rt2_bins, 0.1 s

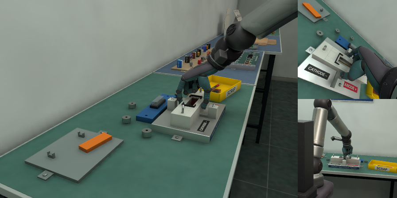R 582 -31 59, 0 -1 -100, 98 18 0, 38, tips 16 11 124, 16 82 126, 7 45 63, -10 42 56, -22 42 51. Camera 269 613 346, 56 -75 -36, -80 -60 0

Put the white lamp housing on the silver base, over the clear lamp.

0 128 128 128 128 128 128 140 127 129 128 127 129 128 128 127 131 128 128 130 128 128 129
